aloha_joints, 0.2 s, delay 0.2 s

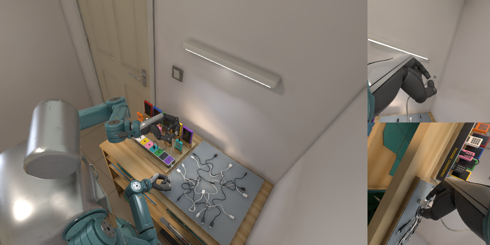R joints 30 20 -74 111 -33 -83 -3, 444 -87 843, 65 -61 -46, 61 77 -17, 17, tips 15 24 124, 16 70 125, 6 43 74. L joints 91 6 -65 125 7 -88 126, 433 -129 1323, 45 -85 -27, -84 -30 -46, 1, tips 18 -34 107, 19 -55 108, 6 -46 62. Torso joints 319. Base. Camera 128 -464 1843, 49 50 -71, 78 -62 9
[1.596, 0.108, -1.136, 2.182, 0.122, -1.542, 2.191, 0.01, 0.018, -0.034, 0.107, 0.019, -0.055, 0.108, 0.006, -0.046, 0.062, 0.518, 0.355, -1.288, 1.943, -0.574, -1.452, -0.051, 0.18, 0.015, 0.024, 0.124, 0.016, 0.070, 0.125, 0.006, 0.043, 0.074, 0.319, 0.000, 0.000, 0.000]

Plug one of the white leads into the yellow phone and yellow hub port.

[1.596, 0.109, -1.136, 2.183, 0.122, -1.542, 2.191, 0.00, 0.020, -0.046, 0.100, 0.020, -0.047, 0.103, 0.006, -0.046, 0.062, 0.519, 0.356, -1.287, 1.939, -0.574, -1.449, -0.049, 0.11, 0.015, 0.030, 0.124, 0.016, 0.066, 0.125, 0.006, 0.043, 0.074, 0.319, 0.000, 0.000, 0.000]
